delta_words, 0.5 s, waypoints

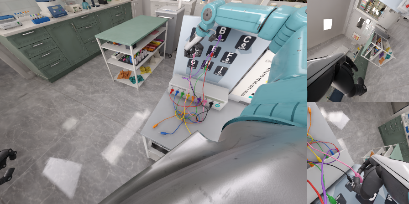R 245 317 589, 49 86 13, -83 42 37, 1, tips 16 36 106, 19 58 108, 7 46 63. L -488 414 52, -25 83 49, -3 50 -86, 13, tips 18 -27 107, 17 -67 108, 7 -43 74. Base. Head -33 52. Camera 596, 0 79 62, 100 0 0

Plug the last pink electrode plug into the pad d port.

R right 11 down 9 away 18 tipaway 1 ccw 1 close 1t503510495i502488493m500500499 L left 1 down 1 near 1 tipaway 0 close 1t500500500i500500500m500500500 B500500500 E500500
